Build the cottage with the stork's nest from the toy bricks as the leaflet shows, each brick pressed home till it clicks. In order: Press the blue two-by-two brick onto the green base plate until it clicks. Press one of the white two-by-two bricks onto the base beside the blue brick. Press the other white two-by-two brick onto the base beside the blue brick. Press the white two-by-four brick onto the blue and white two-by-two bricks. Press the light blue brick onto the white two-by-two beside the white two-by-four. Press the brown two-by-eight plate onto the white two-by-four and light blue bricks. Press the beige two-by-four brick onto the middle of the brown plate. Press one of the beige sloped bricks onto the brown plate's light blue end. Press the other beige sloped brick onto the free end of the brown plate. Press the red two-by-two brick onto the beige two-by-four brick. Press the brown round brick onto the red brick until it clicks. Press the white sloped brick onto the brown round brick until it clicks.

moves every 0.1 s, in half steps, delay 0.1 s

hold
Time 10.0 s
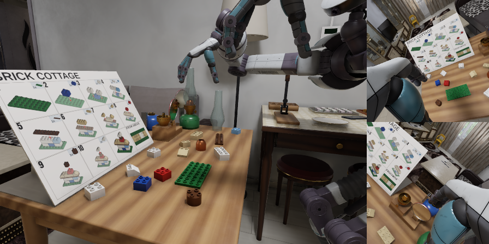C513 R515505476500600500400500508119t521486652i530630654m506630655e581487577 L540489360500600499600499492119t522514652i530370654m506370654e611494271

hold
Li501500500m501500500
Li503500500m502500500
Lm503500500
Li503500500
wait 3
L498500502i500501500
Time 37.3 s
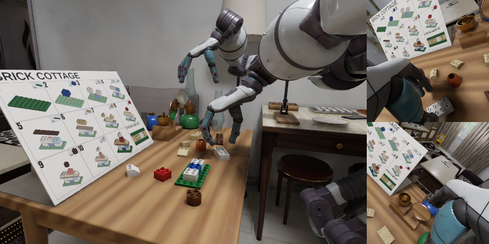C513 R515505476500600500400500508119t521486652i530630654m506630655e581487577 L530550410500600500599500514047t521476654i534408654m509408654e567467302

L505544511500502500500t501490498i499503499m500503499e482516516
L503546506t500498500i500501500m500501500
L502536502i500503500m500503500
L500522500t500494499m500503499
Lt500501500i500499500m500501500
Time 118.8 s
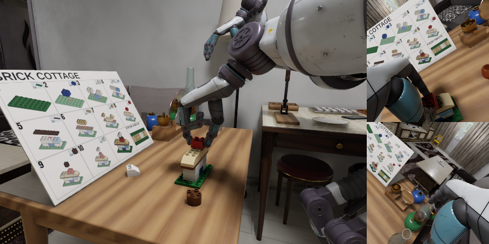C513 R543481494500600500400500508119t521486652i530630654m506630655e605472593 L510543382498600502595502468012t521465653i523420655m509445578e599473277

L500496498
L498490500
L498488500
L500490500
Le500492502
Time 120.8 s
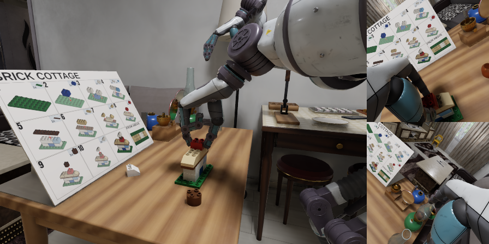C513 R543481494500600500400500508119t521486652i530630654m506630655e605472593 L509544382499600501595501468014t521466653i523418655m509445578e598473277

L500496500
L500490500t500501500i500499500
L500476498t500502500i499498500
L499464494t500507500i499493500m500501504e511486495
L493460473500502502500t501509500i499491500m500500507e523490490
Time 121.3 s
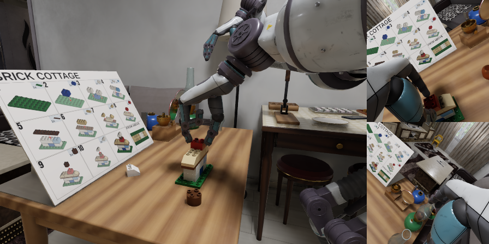C513 R543481494500600500400500508119t521486652i530630654m506630655e605472593 L509540382499600501595501468019t521469653i522415655m509445579e599472277

L487464446500504500500t500507500i499494500m500499509e538514480
L488484418500508498500m500500508
L490506400500510498500t500501500m500500507
L490526397500510500500m500501505
L490542402498508500500
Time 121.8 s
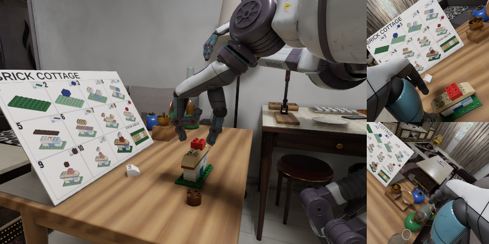C513 R543481494500600500400500508119t521486652i530630654m506630655e605472593 L507537361499600501592501462029t521476653i522409655m509445591e613478270

L490552423498508498500
L492554443498508498500
L493548467
L497538486
L500520498
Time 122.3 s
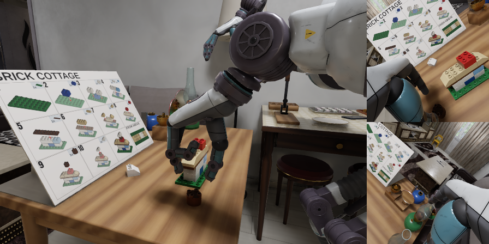C513 R543481494500600500400500508119t521486652i530630654m506630655e605472593 L505550348500600500590500457029t521476653i522409655m509446592e619483268

L500506500
hold
hold
L502514498t500499501i500503500
L502530498t500495500i501506500
L502544498e496500500
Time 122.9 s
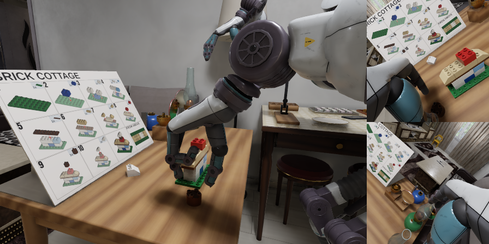C513 R543481494500600500400500508119t521486652i530630654m506630655e605472593 L505552348500600500590500457028t521476653i522410655m509446592e619483268

L500546498t500495500i501506500
L500538500t500496500i500506500
L500526500i500505500
Lt500496500i501506500
Lt500496500i501506500
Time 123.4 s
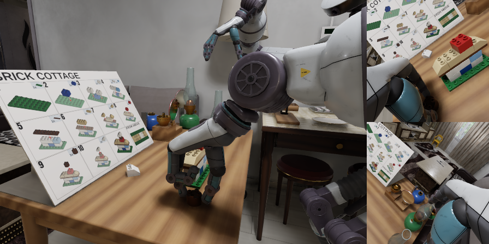C513 R543481494500600500400500508119t521486652i530630654m506630655e605472593 L505561348500600500590500457016t521469653i523419655m509446592e618484268

Lt500499500i500502500
Lt501490498i502510497m500500499
Lt502479494i503520493m500500496
Lt503472491i505527490
Li504526490m500500496
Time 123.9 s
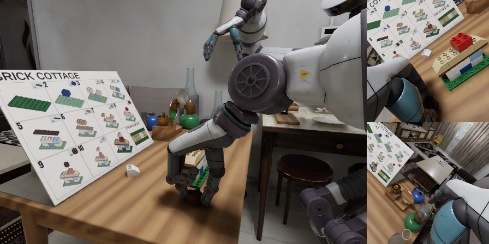C513 R543481494500600500400500508119t521486652i530630654m506630655e605472593 L505561348500600500590500457013t521467653i524422655m509446589e618484268

Lt503472492i504528490m500500496
Lm500500496
Lm500500496
L500498500
L500482500t503472491m500500496
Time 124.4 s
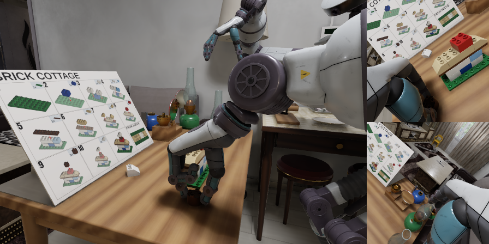C513 R543481494500600500400500508119t521486652i530630654m506630655e605472593 L505561348500600500590500457013t521467653i523422655m509445584e618484268

L500462502500502500500
L501442510500506500500m500500496
L502430522500514500500
L502424544500526500500m500499498
Re498500500 L502426562500538500500e465472512
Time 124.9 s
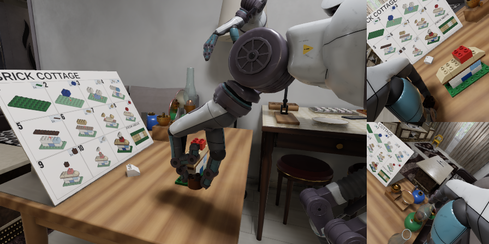C513 R543481494500600500400500508119t521486652i530630654m506630655e605472593 L506546352500600500586500449013t521467653i523422655m509445579e617482268

L504432575500544500500e456468520
L508436579500546500500
L516446584500546500500
R500498500 L517452586500544500500
L514476580500538500500e447478527
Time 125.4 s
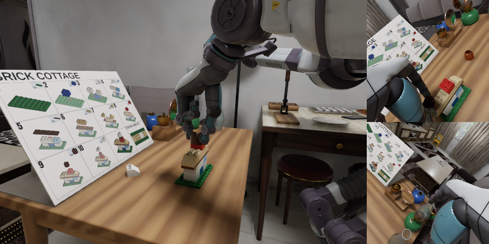C513 R543481494500600500400500508119t521486652i530630654m506630655e605473592 L508532371499600500562500422013t521467653i523422655m509445578e605475274

L507498567502532498500e451486525
L504518543502520498500e468494517
L500524520502510498500
L500518504
L500508500
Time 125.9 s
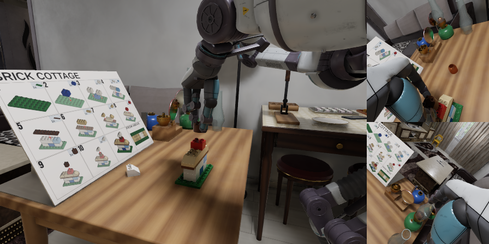C513 R543481494500600500400500508119t521486652i530630654m506630655e605473592 L509533383500600500545500411013t521467653i523422655m509445578e597473278

hold
hold
L498508500
L496514498500498500500
L496518498
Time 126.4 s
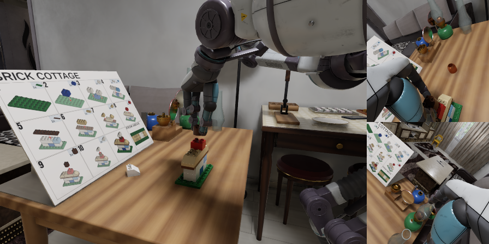C513 R543481494500600500400500508119t521486652i530630654m506630655e605473593 L509535383500600501546501411013t521467653i523422655m509445578e597474278

L498514498
L500514500
L500514500
L500518500
L500520500
